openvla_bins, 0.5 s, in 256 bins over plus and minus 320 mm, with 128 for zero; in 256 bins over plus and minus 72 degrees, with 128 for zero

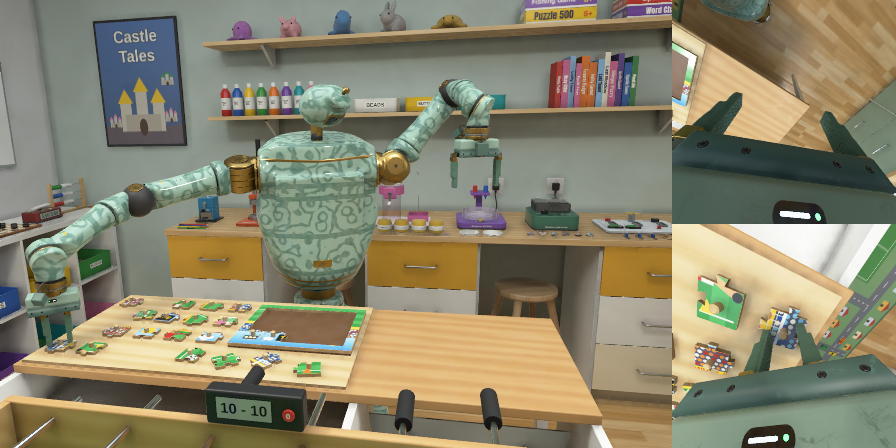R -682 283 1247, 3 98 21, -90 12 -41, 34. L 390 -116 1416, 2 98 21, 99 -5 14, 110. Base. Camera 555, -2 -98 -21

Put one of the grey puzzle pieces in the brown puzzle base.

128 129 129 128 128 128 0 128 128 128 128 128 128 255 128 128 128
